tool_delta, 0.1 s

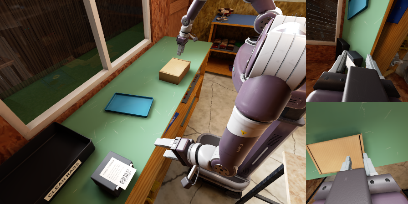R 183 508 1075, -12 99 7, 50 0 86, 38. L 18 516 298, -73 50 47, 47 86 -19, 60. Base. Camera 648, -3 68 73, 100 4 0

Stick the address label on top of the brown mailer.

R500500500500500500500 L432506491508491504500 B500500500
